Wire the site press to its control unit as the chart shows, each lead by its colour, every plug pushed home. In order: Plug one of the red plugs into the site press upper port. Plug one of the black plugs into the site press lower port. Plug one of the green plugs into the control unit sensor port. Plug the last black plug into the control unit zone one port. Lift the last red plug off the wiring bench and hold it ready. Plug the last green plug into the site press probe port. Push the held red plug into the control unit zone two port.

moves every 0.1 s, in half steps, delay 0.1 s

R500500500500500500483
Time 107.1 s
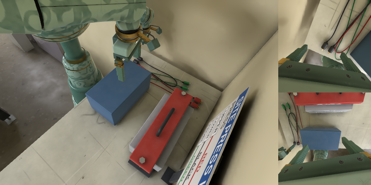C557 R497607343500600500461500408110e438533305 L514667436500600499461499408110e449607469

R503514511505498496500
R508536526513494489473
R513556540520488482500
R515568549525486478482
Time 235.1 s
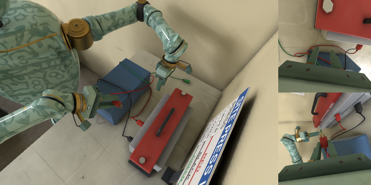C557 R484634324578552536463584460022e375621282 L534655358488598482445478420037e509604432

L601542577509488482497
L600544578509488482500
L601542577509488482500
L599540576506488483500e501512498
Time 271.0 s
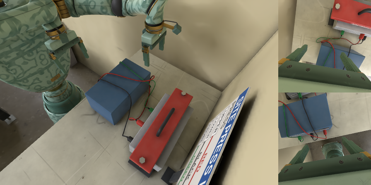C557 R438629366525594479439498421110e391567315 L523623375511599492443500418110e484602435

hold
hold
hold
hold
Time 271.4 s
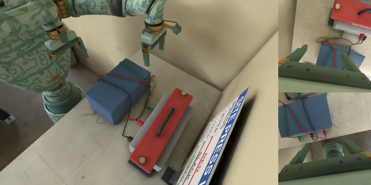C557 R438629366525594479439498421110e391567315 L523623375511599492443500418110e484602435

done
